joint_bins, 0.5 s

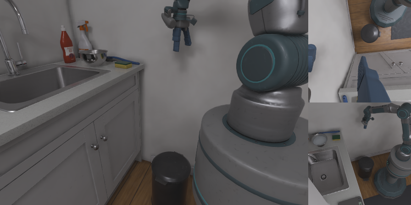R joints 25 18 102 0 56 -26, 517 -233 1052, 5 -3 -100, -3 100 -3, 90. Torso joints 159. Camera -36 451 1163, 65 -62 -43, -69 -73 1

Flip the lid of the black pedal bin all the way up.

112 137 184 125 47 136 255 128
